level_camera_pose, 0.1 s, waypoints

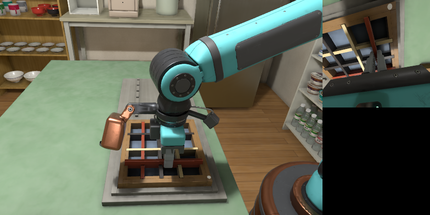R 31 412 416, -1 100 0, 6 0 -100, 7. Camera 1264, 2 53 85, 100 -4 0
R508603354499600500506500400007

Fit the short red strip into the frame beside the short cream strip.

R508608354499600500506500400000
